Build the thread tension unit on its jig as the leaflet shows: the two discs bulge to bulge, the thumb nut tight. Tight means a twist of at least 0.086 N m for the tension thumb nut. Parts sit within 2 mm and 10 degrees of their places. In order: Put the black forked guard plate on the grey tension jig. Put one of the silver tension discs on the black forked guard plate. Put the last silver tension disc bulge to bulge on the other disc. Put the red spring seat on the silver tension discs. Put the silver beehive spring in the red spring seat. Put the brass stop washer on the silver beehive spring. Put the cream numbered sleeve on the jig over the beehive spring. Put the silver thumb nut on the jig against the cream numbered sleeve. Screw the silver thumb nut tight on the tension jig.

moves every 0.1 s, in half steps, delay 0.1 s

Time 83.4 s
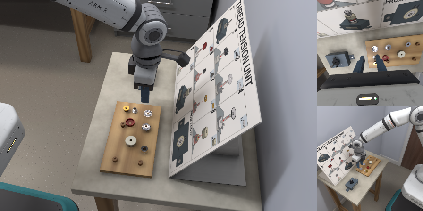C551 R499665384499600501487501401033e426556357

R503526437498496499500
R502528461498496499500
R500524482
R501516494
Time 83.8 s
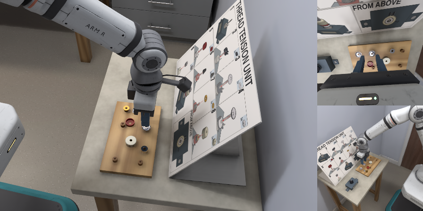C551 R500670370500600500490500400033e427556352

hold
R500502500
hold
hold
R500506500
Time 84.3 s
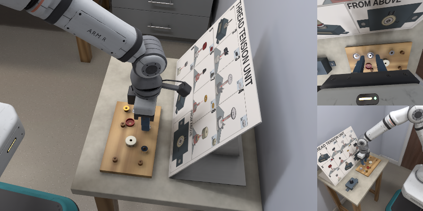C551 R500672370500600500491500400033e428557352

R498514499
R499520497
R501520498
R501514498
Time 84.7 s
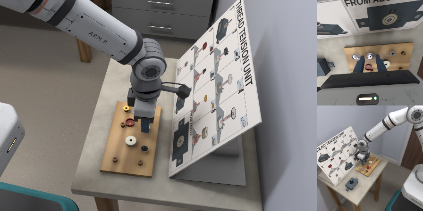C551 R500675369500600500491500400033e430557352

R500508500
R498504499
hold
R500500500
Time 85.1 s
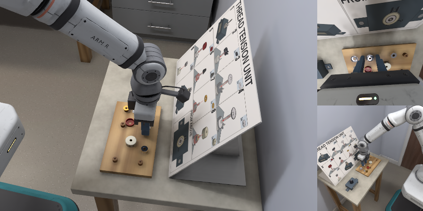C551 R500677369500600500491500400033e431558352

R500500500500500500486
R500500500
hold
hold
